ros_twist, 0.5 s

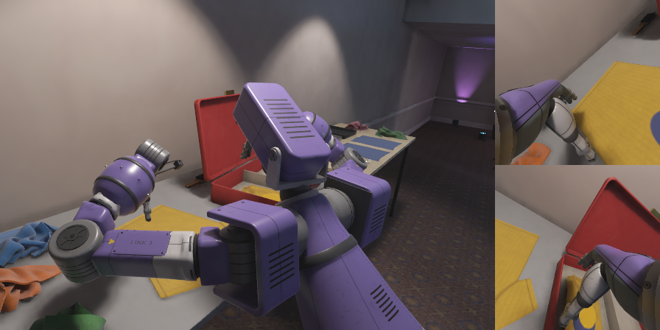R 523 -282 226, 0 0 -100, 100 0 0, 96, tips 15 -12 123, 21 106 124, 4 106 125, -13 107 122. L 558 163 134, 0 0 -100, -100 0 0, 96, tips 15 12 123, 21 -106 124, 4 -106 125, -13 -107 122. Base. Camera -299 617 604, 66 -69 -31, -70 -71 9

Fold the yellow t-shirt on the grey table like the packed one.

right_twist: {linear: {x: 0.000, y: 0.000, z: 0.000}, angular: {x: 0.00, y: 0.00, z: 0.00}}
right_gripper: {position: 0.096}
right_thumb: {thumb_x: 0.000, thumb_y: 0.000, thumb_z: 0.000}
right_index: {index_x: 0.000, index_y: 0.000, index_z: 0.000}
right_middle: {middle_x: 0.000, middle_y: 0.000, middle_z: 0.000}
right_ring: {ring_x: 0.000, ring_y: 0.000, ring_z: 0.000}
left_twist: {linear: {x: 0.000, y: 0.000, z: 0.000}, angular: {x: 0.00, y: 0.00, z: 0.00}}
left_gripper: {position: 0.096}
left_thumb: {thumb_x: 0.000, thumb_y: 0.000, thumb_z: 0.000}
left_index: {index_x: 0.000, index_y: 0.000, index_z: 0.000}
left_middle: {middle_x: 0.000, middle_y: 0.000, middle_z: 0.000}
left_ring: {ring_x: 0.000, ring_y: 0.000, ring_z: 0.000}
cmd_vel: {linear: {x: 0.054, y: 0.072}, angular: {z: -0.419}}
